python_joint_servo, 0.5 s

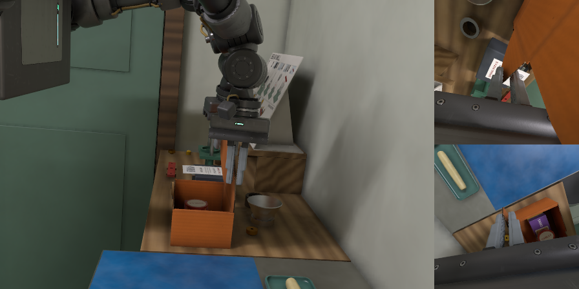R joints 108 9 -128 86 -63 19 -96, 572 -163 1008, 0 -11 -99, -99 15 -1, 8. L joints 108 3 -128 86 -66 22 -80, 545 132 1005, -6 19 -98, -94 -35 -1, 14. Torso joints 815. Base. Camera 525 -962 1259, 1 97 -23, 100 1 9
right.servo_j([1.886, 0.164, -2.231, 1.509, -1.094, 0.324, -1.679])
right.gripper.move(0.008)
left.servo_j([1.882, 0.048, -2.230, 1.506, -1.153, 0.379, -1.396])
left.gripper.move(0.014)
torso.move(0.815)
base.move(0.000, 0.000, 0.000)

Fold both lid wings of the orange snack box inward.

right.servo_j([1.885, 0.161, -2.233, 1.501, -1.094, 0.327, -1.684])
right.gripper.move(0.000)
left.servo_j([1.882, 0.045, -2.232, 1.495, -1.153, 0.384, -1.403])
left.gripper.move(0.000)
